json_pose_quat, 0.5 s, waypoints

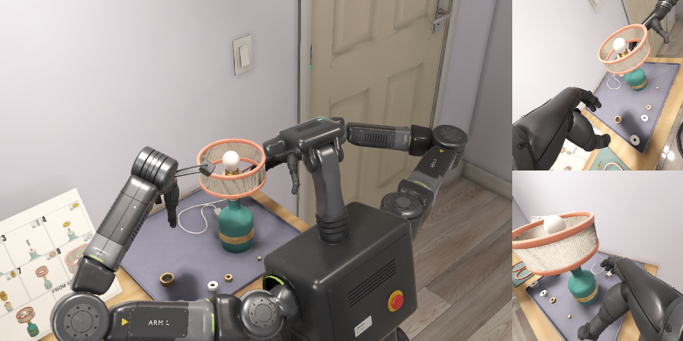R 454 -160 929, -19 70 -69, 95 30 4, 96, tips 15 -21 117, 21 116 118, 4 116 119, -13 116 115, -28 113 96. L 389 196 1069, 1 -1 -100, -86 52 -1, 55, tips 15 -12 124, 24 -82 126, 7 -81 126, -10 -41 66, -21 -39 59. Base. Camera -534 694 1910, 63 -51 -58, -65 -76 -3
{"right": {"position": [0.454, -0.160, 0.929], "rotation": [0.308, -0.536, -0.746, -0.248], "gripper": 0.096, "thumb": [0.015, -0.021, 0.117], "index": [0.021, 0.116, 0.118], "middle": [0.004, 0.116, 0.119], "ring": [-0.013, 0.116, 0.115], "little": [-0.028, 0.113, 0.096]}, "left": {"position": [0.389, 0.196, 1.069], "rotation": [0.002, -0.492, 0.871, -0.004], "gripper": 0.055, "thumb": [0.015, -0.012, 0.124], "index": [0.024, -0.082, 0.126], "middle": [0.007, -0.081, 0.126], "ring": [-0.010, -0.041, 0.066], "little": [-0.021, -0.039, 0.059]}, "base": [0.000, 0.000, 0.000]}

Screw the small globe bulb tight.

{"right": {"position": [0.394, -0.228, 1.011], "rotation": [0.111, -0.550, -0.823, -0.092], "thumb": [0.015, -0.022, 0.117]}, "left": {"position": [0.366, 0.257, 1.058], "rotation": [0.000, -0.536, 0.845, -0.002], "gripper": 0.056, "little": [-0.022, -0.039, 0.059]}}
